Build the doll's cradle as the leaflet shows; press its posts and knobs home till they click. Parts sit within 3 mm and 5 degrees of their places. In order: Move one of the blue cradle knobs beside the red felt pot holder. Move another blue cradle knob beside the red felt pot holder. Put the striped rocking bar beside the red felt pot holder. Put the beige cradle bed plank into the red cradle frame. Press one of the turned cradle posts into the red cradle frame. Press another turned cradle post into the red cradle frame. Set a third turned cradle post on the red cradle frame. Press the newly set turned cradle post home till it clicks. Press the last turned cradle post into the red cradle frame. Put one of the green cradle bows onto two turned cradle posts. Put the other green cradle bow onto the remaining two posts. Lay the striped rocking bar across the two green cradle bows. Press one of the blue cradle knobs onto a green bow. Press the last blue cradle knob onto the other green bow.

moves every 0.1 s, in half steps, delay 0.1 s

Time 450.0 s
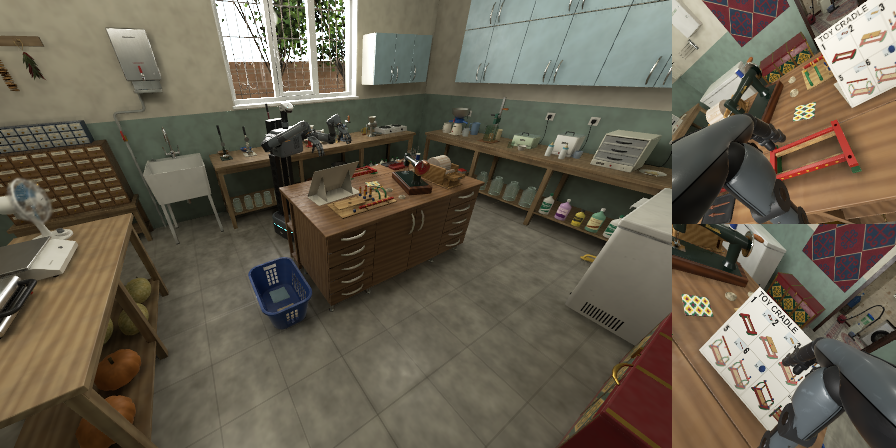C532 R460643763499600500573501432096t517487622i529606624m506607625r482607621e359625763 L516645860500600501426499568096t517513622i529394623m506393625r482393621e484657943

hold
R500496500 L500496500
R500484500e500484500 L500484500e500484500
R500468500e500466500 L500468500e500466500
R498452502e500456500 L498452500e502456500
R498450502e502456500 L498450502e504456497
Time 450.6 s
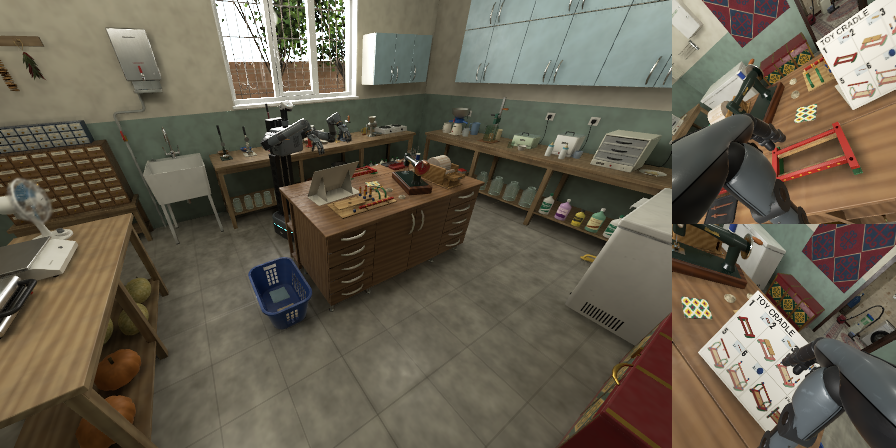C532 R460638762499600500573501432096t517487622i529606624m506607625r482607621e359622763 L516641860500600501426499568096t517513622i529394623m506393625r482393621e484653942

R500456500e502460500 L500456502e502460498
R500462498e500462500 L500460500e500462500
R500462500e500462500 L500462498e500462500
R500464500e500462500 L500464500e500462500
R500462500e500464500 L500464500e500464500
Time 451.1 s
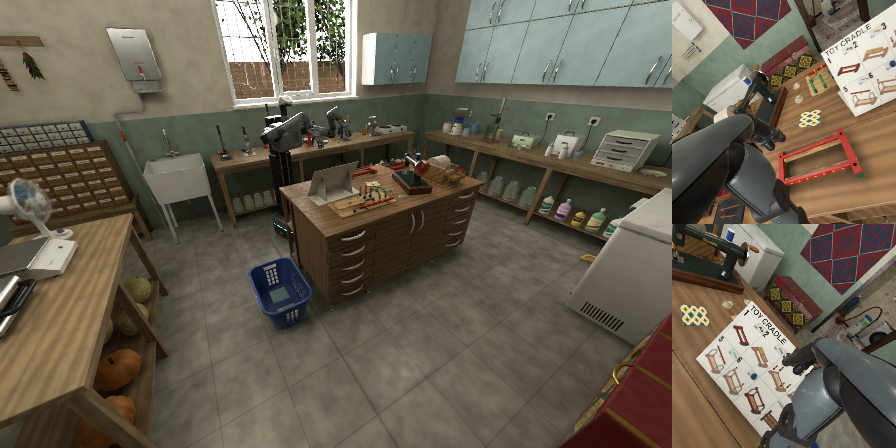C532 R460627763499600500573501432096t517487622i529606624m506607625r482607621e359611763 L516629860500600501426499568096t517513622i529394623m506393625r482393621e485642942

R500462500e500464500 L500462500e500464500
R500464500e500464500 L500464500e498464500
R500474500e496466499 L498474500e495468505
L498488500
R498498500
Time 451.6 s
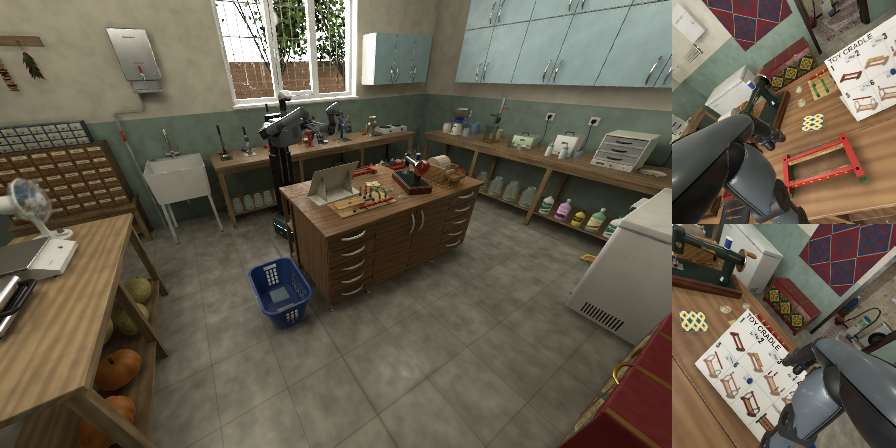C532 R460618763499600500573501432096t517487622i529606623m506607625r482607621e359601763 L516620860500600501426499568096t517513622i529394623m506393625r482393621e484632942

hold
hold
hold
hold
B500500497
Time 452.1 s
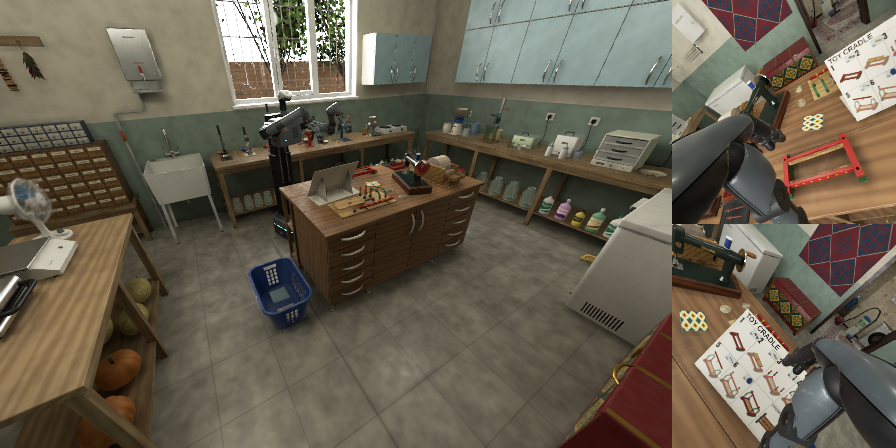C532 R460618762499600500573501432096t517487622i529606623m506607625r482607621e359600763 L516621860500600501426499568096t517513622i529394623m506393625r482393621e484632943

B500500491
B500500484
B500500477
L497498496 B500500472
R496500499 B500500466
